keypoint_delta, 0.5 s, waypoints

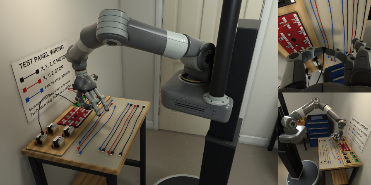R -264 586 979, 13 98 -14, 83 -18 -53, 5, tips 0 -16 159, 30 95 176, 0 12 160, -30 95 176. Base. Camera 694, 0 45 89, 100 1 0

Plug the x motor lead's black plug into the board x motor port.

R428526547449462398447469414t500513492i500500500m500481488r500500500 B500500500
